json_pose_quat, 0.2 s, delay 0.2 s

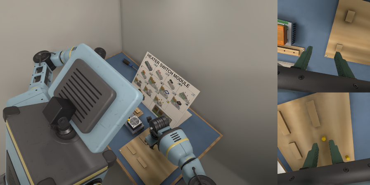R 444 -132 55, 0 1 -100, 100 -3 0, 27. L 445 354 127, 1 -1 -100, 2 100 -1, 55. Base. Camera 90 -377 973, 43 48 -76, 77 -64 4
{"right": {"position": [0.444, -0.132, 0.055], "rotation": [0.001, -0.716, -0.698, -0.004], "gripper": 0.027}, "left": {"position": [0.445, 0.354, 0.127], "rotation": [0.003, 0.008, 1.000, -0.003], "gripper": 0.055}, "base": [0.000, 0.000, 0.000]}

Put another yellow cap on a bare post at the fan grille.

{"right": {"position": [0.445, -0.131, 0.046], "rotation": [0.001, -0.717, -0.697, -0.003]}}
